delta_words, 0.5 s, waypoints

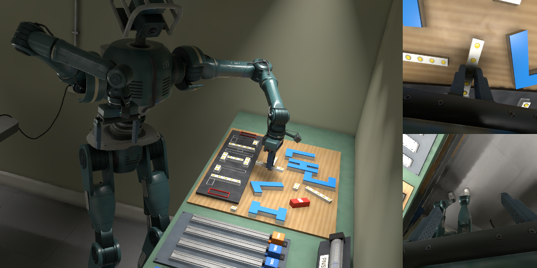R -174 689 1376, 0 100 0, -83 0 -56, 110. L 385 915 1773, 1 100 1, -42 1 -91, 17. Base. Camera 977, 5 42 91, 99 -12 0

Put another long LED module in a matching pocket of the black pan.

R right 0 L left 78 up 1 away 103 ccw 7 close 6 B500500500
